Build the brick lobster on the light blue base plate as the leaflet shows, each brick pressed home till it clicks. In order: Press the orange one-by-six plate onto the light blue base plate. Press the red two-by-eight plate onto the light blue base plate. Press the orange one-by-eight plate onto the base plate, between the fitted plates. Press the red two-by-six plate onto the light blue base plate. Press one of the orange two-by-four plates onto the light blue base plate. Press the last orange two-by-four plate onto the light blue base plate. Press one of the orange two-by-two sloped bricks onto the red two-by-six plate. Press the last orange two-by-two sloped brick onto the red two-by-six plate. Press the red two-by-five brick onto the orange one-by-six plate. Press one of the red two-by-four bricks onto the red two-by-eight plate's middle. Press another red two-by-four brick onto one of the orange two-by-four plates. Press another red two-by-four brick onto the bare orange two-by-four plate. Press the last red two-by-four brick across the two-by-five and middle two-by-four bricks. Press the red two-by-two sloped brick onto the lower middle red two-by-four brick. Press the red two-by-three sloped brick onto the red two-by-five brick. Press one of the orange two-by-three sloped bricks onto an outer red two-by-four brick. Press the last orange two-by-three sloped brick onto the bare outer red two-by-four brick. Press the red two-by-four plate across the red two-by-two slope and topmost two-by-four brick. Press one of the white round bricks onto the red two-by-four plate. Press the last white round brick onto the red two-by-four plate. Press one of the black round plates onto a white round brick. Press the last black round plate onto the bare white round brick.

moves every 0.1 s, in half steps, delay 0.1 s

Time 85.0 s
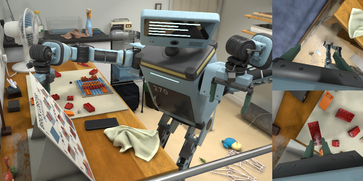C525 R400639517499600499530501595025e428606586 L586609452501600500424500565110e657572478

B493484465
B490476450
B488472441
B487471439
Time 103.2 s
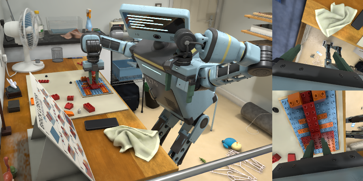C525 R446650588500600499592501539025e433605664 L544609471501600500445500583110e619572476

R500518500
R500524500
R500524500
R500526500
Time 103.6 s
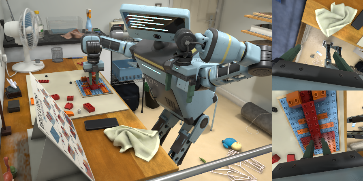C525 R446651588499600499592501538025e432605664 L544609471501600500445500583110e619572476

R500524500
R500512500
R500502500
R500500500
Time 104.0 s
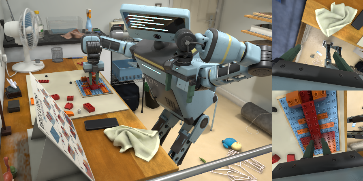C525 R446651588499600499592501538025e432606664 L544610471501600500445500583110e619572476

hold
hold
R500500500500500500510
R500500500500500500508
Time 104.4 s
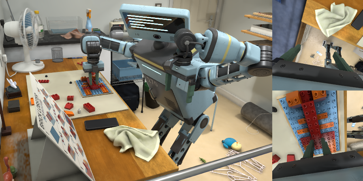C525 R446651588499600499592501538025e432606664 L544609471501600500445500583110e619572476

hold
hold
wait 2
R499478511500504500500
R495460527500508500500
